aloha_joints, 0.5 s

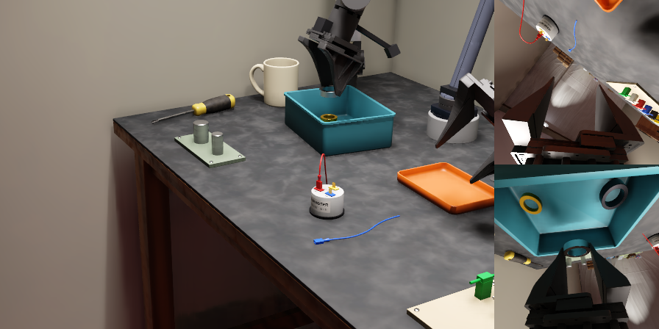R joints 57 -17 124 57 112 55, 216 -115 102, 46 1 -89, 1 100 2, 44. L joints -30 -54 152 30 57 8, 281 315 116, 84 -14 -52, -12 89 -44, 75. Camera 1082 1132 569, -44 -81 -39, -88 48 0
[-0.518, -0.935, 2.661, 0.515, 1.001, 0.133, 1.00, 1.002, -0.296, 2.158, 0.994, 1.963, 0.955, 0.59]

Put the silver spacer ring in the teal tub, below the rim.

[-0.518, -0.935, 2.661, 0.515, 1.001, 0.133, 1.00, 0.964, -0.212, 2.313, 0.798, 1.918, 0.927, 0.45]
